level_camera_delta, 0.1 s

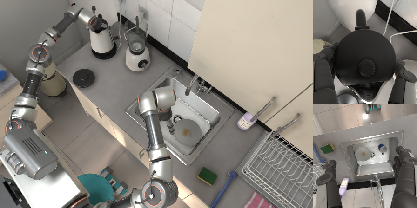R 63 1049 424, 0 100 0, -67 0 75, 126, tips 0 -75 145, 23 74 147, 0 74 147, -23 74 147. L -326 1214 1137, 6 85 53, 99 0 -12, 115, tips 0 67 146, 23 -59 148, 0 -65 147, -23 -64 147. Base. Camera 1441, 4 90 44, 100 -4 0

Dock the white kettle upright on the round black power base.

R500499498500500500500 L500494498501500500485t500476504i500515502m500522503r500517503 B500500500
